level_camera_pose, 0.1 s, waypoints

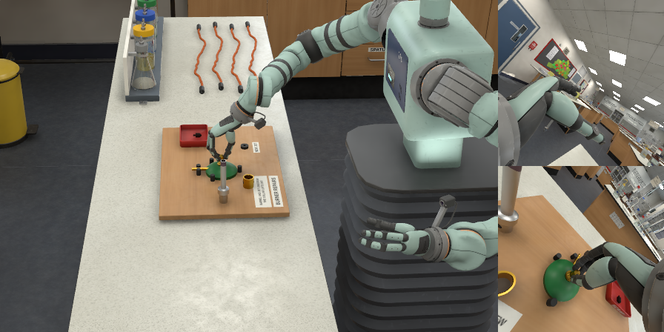R -56 1076 1887, 2 100 -1, -100 2 -5, 5, tips 12 31 104, 20 49 105, 5 48 105. L 229 852 1235, -95 -11 29, 25 30 92, 81, tips 13 10 103, 18 -89 104, 3 -89 105. Base. Camera 1145, 1 51 86, 100 -1 0
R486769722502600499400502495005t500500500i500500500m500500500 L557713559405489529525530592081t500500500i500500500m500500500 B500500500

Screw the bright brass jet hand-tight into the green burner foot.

R486769722500600500402500520000t502510497i499495498m500495498
